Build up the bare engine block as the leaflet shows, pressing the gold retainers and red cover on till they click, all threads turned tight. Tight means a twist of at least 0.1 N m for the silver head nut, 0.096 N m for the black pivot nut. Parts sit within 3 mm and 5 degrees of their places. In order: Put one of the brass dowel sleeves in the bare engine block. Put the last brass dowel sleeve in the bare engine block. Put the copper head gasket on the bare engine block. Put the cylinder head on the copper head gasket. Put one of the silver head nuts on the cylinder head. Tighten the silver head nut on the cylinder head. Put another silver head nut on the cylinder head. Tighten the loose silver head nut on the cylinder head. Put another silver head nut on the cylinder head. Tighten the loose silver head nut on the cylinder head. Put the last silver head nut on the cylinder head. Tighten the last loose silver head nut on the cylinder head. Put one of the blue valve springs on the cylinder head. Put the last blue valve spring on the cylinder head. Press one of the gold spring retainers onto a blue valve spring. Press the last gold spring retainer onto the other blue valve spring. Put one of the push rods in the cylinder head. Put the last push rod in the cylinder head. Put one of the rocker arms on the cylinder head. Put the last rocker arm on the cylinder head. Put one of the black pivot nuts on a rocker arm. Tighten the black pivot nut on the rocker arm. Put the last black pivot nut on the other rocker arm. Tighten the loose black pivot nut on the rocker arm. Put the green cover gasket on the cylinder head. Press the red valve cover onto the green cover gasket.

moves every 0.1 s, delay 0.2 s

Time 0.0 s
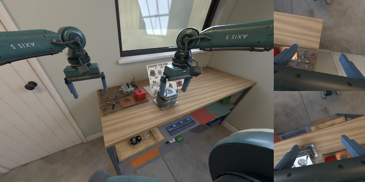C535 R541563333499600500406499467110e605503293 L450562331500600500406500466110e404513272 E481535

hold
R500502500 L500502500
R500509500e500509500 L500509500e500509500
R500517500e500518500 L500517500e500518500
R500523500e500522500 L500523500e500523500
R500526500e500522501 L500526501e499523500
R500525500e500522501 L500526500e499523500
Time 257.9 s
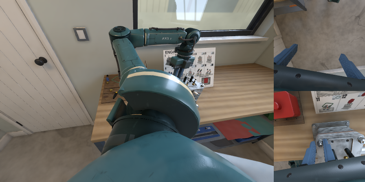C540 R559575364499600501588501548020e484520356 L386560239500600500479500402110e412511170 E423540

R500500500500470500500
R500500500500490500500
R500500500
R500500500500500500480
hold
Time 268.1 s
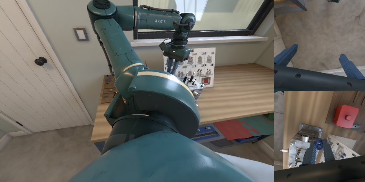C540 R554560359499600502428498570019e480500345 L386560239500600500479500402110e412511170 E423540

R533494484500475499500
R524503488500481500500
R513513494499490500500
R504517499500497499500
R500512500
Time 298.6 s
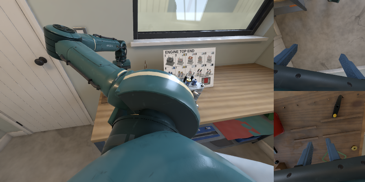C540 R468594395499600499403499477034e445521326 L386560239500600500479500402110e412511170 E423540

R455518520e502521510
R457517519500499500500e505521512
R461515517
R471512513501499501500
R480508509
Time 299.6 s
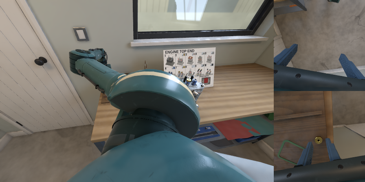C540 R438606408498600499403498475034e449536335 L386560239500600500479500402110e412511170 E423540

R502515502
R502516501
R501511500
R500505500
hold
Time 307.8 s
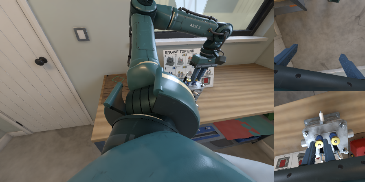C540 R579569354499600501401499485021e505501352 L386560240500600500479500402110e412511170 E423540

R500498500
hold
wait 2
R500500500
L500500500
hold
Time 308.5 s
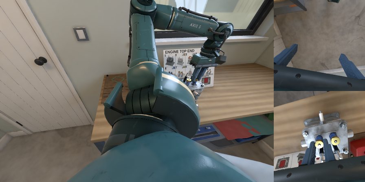C540 R579569353499600501401499485021e505501351 L386560239500600500479500402110e412511170 E423540

hold
R500500500500500500510
R500500500500500500508
hold
hold
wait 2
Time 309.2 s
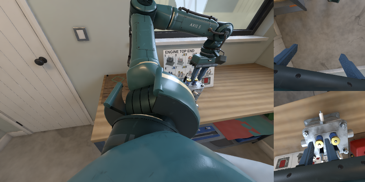C540 R579569354499600501401499485029e505501351 L386560239500600500479500402110e412511170 E423540

R500489500
R499478502500500500489
R494472509
R488472517500501500500
R480479528501501500500
R474487538502501500500
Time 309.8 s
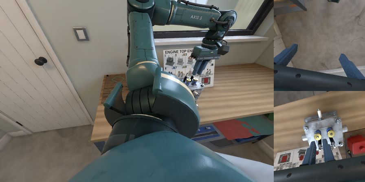C540 R576558357499600501401499486018e502499350 L386560240500600500479500402110e412511170 E423540

R471492542502502500500
R471493542502502501500
R472494541502501501500
R471495542502501501500
R471495542502502501500
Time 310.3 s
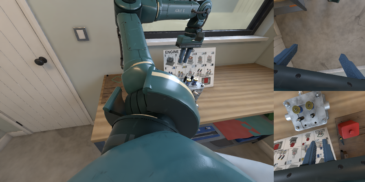C540 R561553379498600504401499488018e492500349 L386560239500600500479500402110e412511170 E423540

R471496542502502500500e494502500
R472497541502501500500
R472498541503501501500
R472502541503501501500
R471506542502501500500
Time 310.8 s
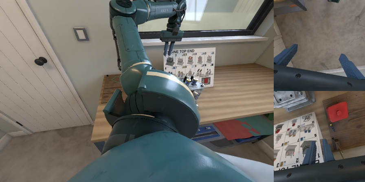C540 R545551402498600507400498491018e489503350 L386560239500600500479500402110e412511170 E423540

R473514540502501500500
R475522538502501501500
R477528534502501501500
R479532532502501500500
R481532528502501500500
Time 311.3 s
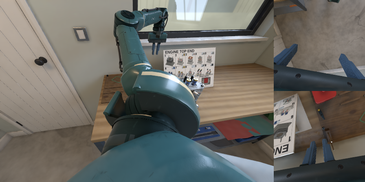C540 R529562425497600509400498493018e491512355 L386560239500600500479500402110e412511170 E423540

R484529524502501500500e509515508
R488522519e509512505
R491515514
R495508508501500501500
hold
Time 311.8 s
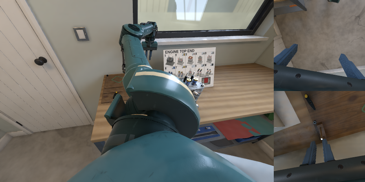C540 R522573435498599511400498495018e495521359 L386560239500600500479500402110e412511170 E423540

hold
hold
R500507499
R499514499501501499500
R499517499
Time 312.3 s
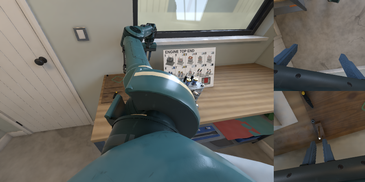C540 R522575435497599512400497495018e495522359 L386560239500600500479500402110e412511170 E423540

R499517499
R500514500
R500509500
R500505500
hold
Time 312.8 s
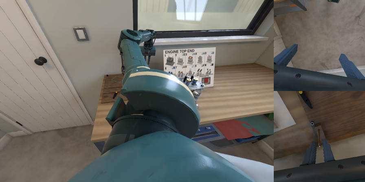C540 R521583435498599512400498496018e492524359 L386560239500600500479500402110e412511170 E423540

hold
R500500500500500500482
hold
hold
hold
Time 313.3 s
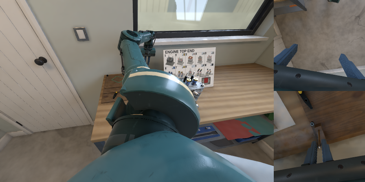C540 R521584435498599512400498496006e492525359 L386560239500600500479500402110e412511170 E423540

hold
hold
R500490500
R500478500
R501467498
R503460495
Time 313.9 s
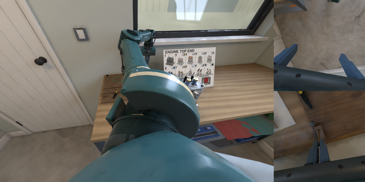C540 R521579435498599512400498496005e492523359 L386560239500600500479500402110e412511170 E423540

R511460485500501500500e498476492
R518464474500502500500e491473489
R523469467500503500500e487476487
R525473463e488479488
R526475462499502499500e490481488
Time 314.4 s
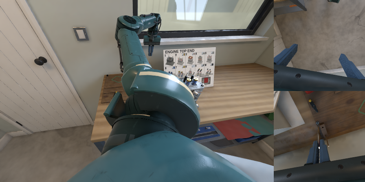C540 R530557423498599513400498499005e490511354 L386560239500600500479500402110e412511170 E423540

R527475462499503499500e494482489
R527477462499503499500
R527478461499502500500
R527482460499502500500
R528487458500503500500
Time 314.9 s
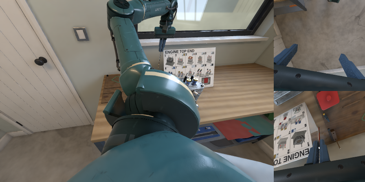C540 R543546404499599513400499502005e487501348 L386560239500600500479500402110e412511170 E423540

R529492457500503499500
R530495457499503499500
R530496458499503500500e510489495
R530497458499502500500
R527499461500502499500
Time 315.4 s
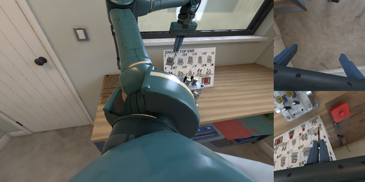C540 R560541379500599513400499508005e490495345 L386560239500600500479500402110e412511170 E423540

R523503467500503499500
R515510479
R507515490
R502511497
hold
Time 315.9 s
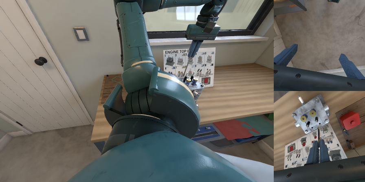C540 R569544367501599514401500511005e494493345 L386560239500600500479500402110e412511170 E423540

hold
R500500500
hold
R498501500
R495502500499500501500
R494502499
R495503499
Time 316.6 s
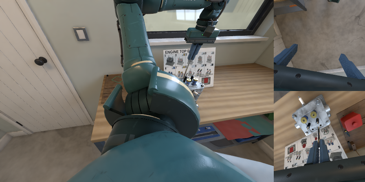C540 R569546366501599513401500511005e494494345 L386560239500600500479500402110e412511170 E423540

R497504500
R499505500
R500505500
R500505500
R500505500
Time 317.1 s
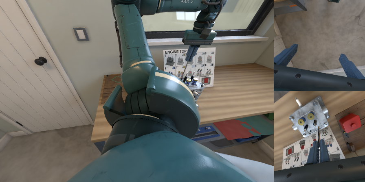C540 R567548366500599513401499511005e492494345 L386560239500600500479500402110e412511170 E423540

R500506500
R500506500
R500505500
R500505500
R500506500
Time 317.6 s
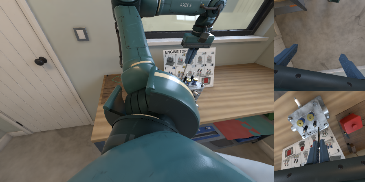C540 R567551366500599513401499511005e492495346 L386560239500600500479500402110e412511170 E423540

R500506500
R500506500
R500505500
R500505500
R500506500
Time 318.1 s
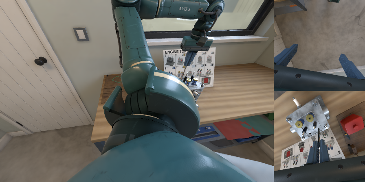C540 R567554366501599513401499511005e492496346 L386560239500600500479500402110e412511170 E423540

R500505500
hold
hold
hold
R500506500
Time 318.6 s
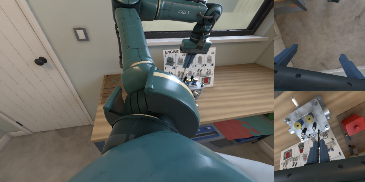C540 R567556366500599513401499511005e492496347 L386560239500600500479500402110e412511170 E423540

R500513500
R500518500
R500521500
R500521500
R500519500
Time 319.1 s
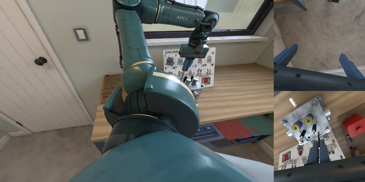C540 R567563366500599513401499511005e493498348 L386560239500600500479500402110e412511170 E423540

R500514500
R500509500
hold
R500501500
hold
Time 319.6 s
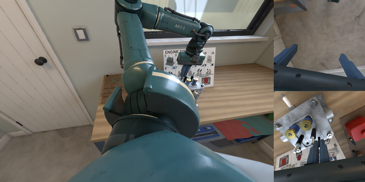C540 R567570366501599513401499511005e493500349 L386560239500600500479500402110e412511170 E423540

hold
R500501500500500500510
R500501500500500500508
hold
hold
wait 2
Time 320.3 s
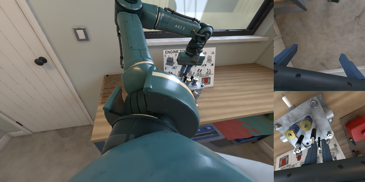C540 R567570366501599513401499511013e493500349 L386560239500600500479500402110e412511170 E423540

R500490500
R500479501500500500505
R497470504
R494466509e494491492
R488468522502499500500
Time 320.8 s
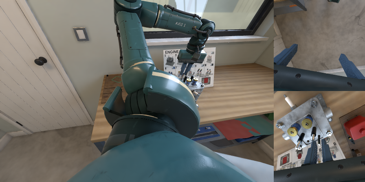C540 R567564366501599513401499511018e492498348 L386560239500600500479500402110e412511170 E423540

R481474534503498500500
R477480540504497500500
R476483543504497500500
R476485543504498500500
R475488543504498500500
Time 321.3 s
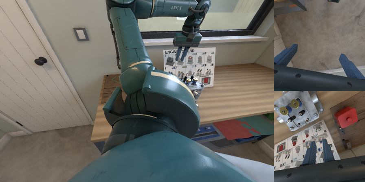C540 R558549382500599517400499508018e487497345 L386560239500600500479500402110e412511170 E423540

R475492544505497500500
R475496545505497500500
R475503544504498500500e501506504
R475509544504498500500
R476515542505497501500
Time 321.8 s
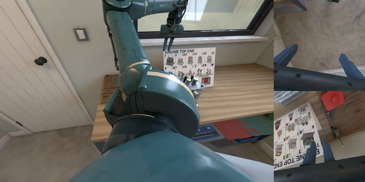C540 R542545408499597524400499503018e485500346 L386560239500600500479500402110e412511170 E423540

R478520541505497501500
R478524540504498500500
R479527537504498500500
R480532535504498500500
R482534533503498500500e507519511
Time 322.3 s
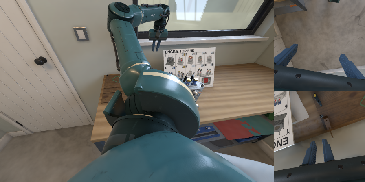C540 R529556430498595531400498498018e486508352 L386560239500600500479500402110e412511170 E423540

R484531530503498500500
R486528526503498501500
R489522520
R493516514502499500500
R496509508
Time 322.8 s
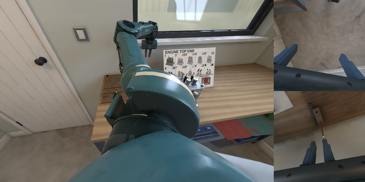C540 R521571444496594535400497495018e491519358 L386560239500600500479500402110e412511170 E423540

hold
hold
hold
R500506501
R499513502
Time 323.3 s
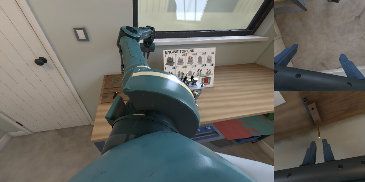C540 R520575447496593536400498495018e492521358 L386560239500600500479500402110e412511170 E423540

R499516502500499500500
R499516501
R500513500
R500509500
R500505500
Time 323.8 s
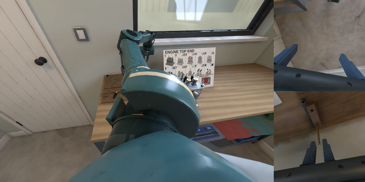C540 R519582448496593536400498494018e491525359 L386560239500600500479500402110e412511170 E423540

hold
hold
R500500500500500500482
hold
hold
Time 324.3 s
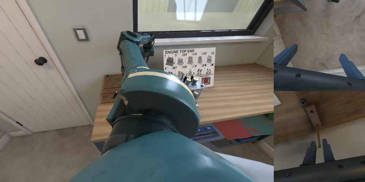C540 R519583448496593536400498494009e491525359 L386560239500600500479500402110e412511170 E423540

hold
hold
hold
R500489499
R501478499
R501467499e504485496
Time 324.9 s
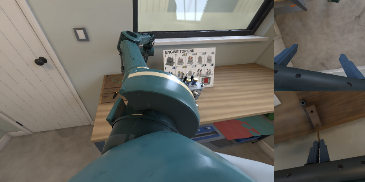C540 R519583448496593536400498494004e491525359 L386560239500600500479500402110e412511170 E423540

R503459496
R508456488
R514458479
R519461473
R522463469500499500500e494472486
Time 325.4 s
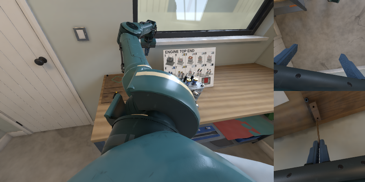C540 R522563444495593536400497494004e491514356 L386560239500600500479500402110e412511170 E423540

R523465467e496473486
R523466467500499499500e498476486
R523468466
R524469465499499500500
R525470464499499500500
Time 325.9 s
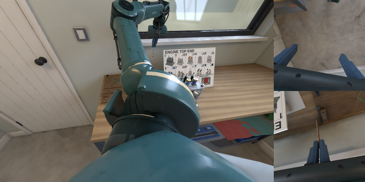C540 R533543427495593537400498492004e489500348 L386560239500600500479500402110e412511170 E423540

R526474463499499499500
R527480460500498499500
R528488458
R529498458499499500500e507485489
R529506459499499500500
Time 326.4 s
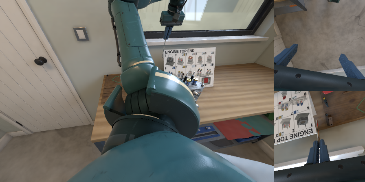C540 R548529407495593537401499489004e491490341 L386560239500600500479500402110e412511170 E423540

R529511458500498500500
R528513458
R528514459499499499500
R528516460499498499500
R525518463e516501504
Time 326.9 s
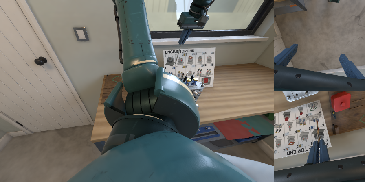C540 R563533384494593537401499486004e497485337 L386560239500600500479500402110e412511170 E423540

R520518469499499500500e513511513
R512519481e508516517
R505519493e504512512
R502512498
hold
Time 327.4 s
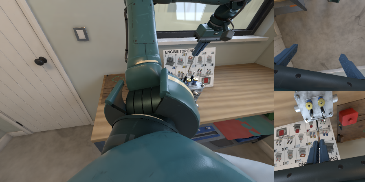C540 R574543368493593536401499484004e503489342 L386560239500600500479500402110e412511170 E423540

hold
hold
hold
R502501500
R504502501
R506502501499500500500
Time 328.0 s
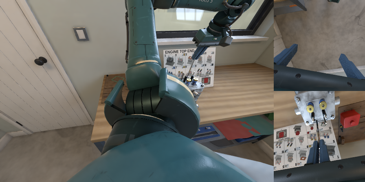C540 R575545368494593536401499484004e503489342 L386560239500600500479500402110e412511170 E423540

R505503501
R502505500
R500505500e500506505
R499505500e499507506
R500506500e499506505
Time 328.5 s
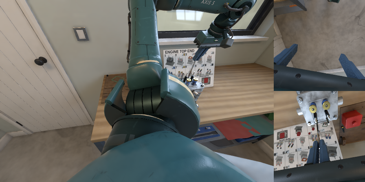C540 R576547368494593536401499484005e505491344 L386560239500600500479500402110e412511170 E423540

R500506500e500505504
R500506500e500505504
R500505500e500506504
R500505500e500504503
R500506500e500502502
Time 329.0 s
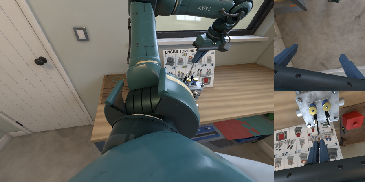C540 R576550368494593536401499484005e505494346 L386560239500600500479500402110e412511170 E423540

R500506500
R500506500
R500505500
R500505500
R500505500
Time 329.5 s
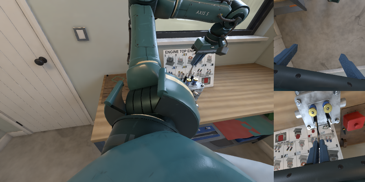C540 R576553368494593535401499485005e505495347 L386560239500600500479500402110e412511170 E423540

R500505500
hold
R500501500
hold
hold
